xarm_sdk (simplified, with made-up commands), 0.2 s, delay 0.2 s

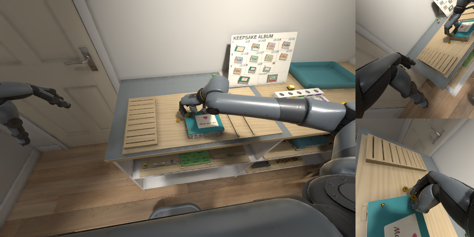R 531 -114 74, 0 -1 -100, 66 75 0, 14, tips 16 30 123, 25 61 125, 6 60 125, -14 43 56. L 372 294 307, 0 1 -100, -94 34 0, 96, tips 17 13 122, 29 -106 123, 6 -107 125, -18 -107 121. Base. Head -8 52. Camera 124 -10 573, 61 -9 -79, -14 -99 0
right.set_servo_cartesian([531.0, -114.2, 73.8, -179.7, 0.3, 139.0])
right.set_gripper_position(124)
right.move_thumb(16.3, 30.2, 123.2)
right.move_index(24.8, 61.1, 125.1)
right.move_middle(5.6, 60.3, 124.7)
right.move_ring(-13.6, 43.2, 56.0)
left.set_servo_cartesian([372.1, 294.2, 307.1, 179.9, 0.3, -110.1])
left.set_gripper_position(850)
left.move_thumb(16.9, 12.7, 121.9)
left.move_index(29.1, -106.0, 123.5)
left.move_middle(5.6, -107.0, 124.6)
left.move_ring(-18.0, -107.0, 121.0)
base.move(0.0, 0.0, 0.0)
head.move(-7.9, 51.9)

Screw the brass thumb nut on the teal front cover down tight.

right.set_servo_cartesian([531.3, -114.1, 70.7, -180.4, 0.5, 103.7])
right.set_gripper_position(3)
right.move_thumb(17.9, 40.5, 120.5)
right.move_index(24.7, 55.6, 123.6)
right.move_middle(5.6, 55.6, 123.0)
right.move_ring(-13.4, 43.3, 56.0)
left.set_servo_cartesian([372.6, 294.2, 307.0, 179.9, 0.3, -110.1])
left.move_thumb(16.8, 12.6, 122.0)
left.move_middle(5.6, -106.9, 124.6)
